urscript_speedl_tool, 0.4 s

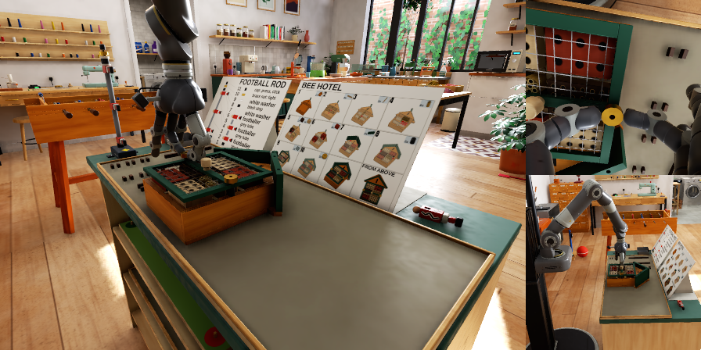R -179 200 631, 0 100 0, -71 0 70, 26, tips 0 -27 157, 30 100 174, 0 22 159, -30 101 174. Camera 309, 0 36 93, 100 0 0

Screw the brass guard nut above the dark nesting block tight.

speedl(in_tool([0.003, 0.000, -0.001, 0.00, 0.00, -1.99]), a=5)
rq_move(214)
set_thumb([0.000, 0.009, 0.002])
set_index([0.000, 0.055, -0.037])
set_middle([0.000, -0.002, 0.002])
set_ring([0.000, 0.051, -0.035])
